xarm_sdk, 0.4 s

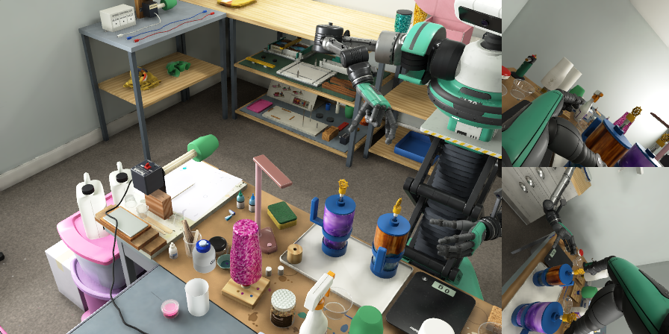R 417 -167 358, 44 6 -90, 4 100 9, 96, tips 15 -12 123, 24 102 126, 7 106 125, -10 40 66, -21 40 59. L 460 88 169, 50 -86 -5, -85 -48 -23, 96, tips 15 13 123, 21 -106 124, 4 -106 125, -12 -107 121, -28 -102 104. Base. Camera 1502 287 1051, -63 -51 -58, -63 78 0
right.set_servo_cartesian([417.4, -166.8, 358.5, 174.3, 25.8, 175.2])
right.set_gripper_position(850)
right.move_thumb(14.9, -12.1, 123.0)
right.move_index(23.8, 101.9, 125.6)
right.move_middle(6.6, 106.0, 125.0)
right.move_ring(-9.8, 39.9, 65.8)
right.move_little(-21.1, 39.5, 59.3)
left.set_servo_cartesian([459.6, 88.4, 168.7, -103.0, -76.3, -137.2])
left.set_gripper_position(850)
left.move_thumb(15.4, 12.6, 122.9)
left.move_index(20.9, -106.1, 124.1)
left.move_middle(4.0, -106.4, 125.3)
left.move_ring(-12.3, -107.1, 121.5)
left.move_little(-27.6, -101.5, 103.8)
base.move(0.0, 0.0, 0.0)

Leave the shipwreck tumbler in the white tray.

right.set_servo_cartesian([417.5, -166.9, 358.5, 174.3, 25.8, 175.2])
right.move_index(24.0, 105.0, 124.6)
right.move_middle(6.5, 106.2, 125.3)
right.move_little(-20.8, 39.5, 59.4)
left.set_servo_cartesian([458.8, 90.9, 170.3, -102.3, -76.3, -137.9])
left.move_thumb(15.8, 12.3, 123.2)
left.move_index(20.9, -106.2, 124.2)
left.move_middle(4.1, -106.6, 125.2)
left.move_ring(-13.1, -106.6, 121.1)
left.move_little(-28.4, -104.1, 102.2)
base.move(0.1, 0.0, 0.0)
